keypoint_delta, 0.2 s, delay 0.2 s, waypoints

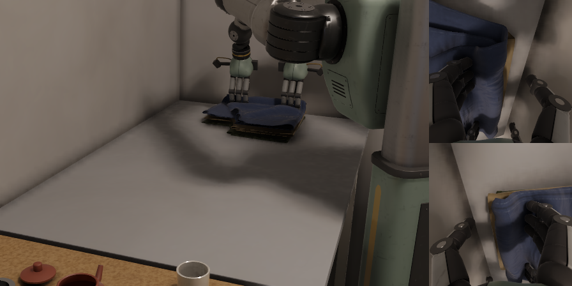R 279 464 1835, 5 98 17, -33 18 -93, 84, tips 0 -53 145, 23 50 147, 0 49 147, -23 50 147. L 110 458 1883, 10 95 30, 25 -32 91, 89, tips 0 53 145, 23 -53 147, 0 -54 147, -23 -53 147. Base. Camera 1311, 1 32 95, 100 -3 0

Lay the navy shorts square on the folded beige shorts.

R500498502503499504497501496t500500500i500501500m500503500r500499500 L499505500500498500504498508t500500500i500501500m500502500r500501500 B500500500
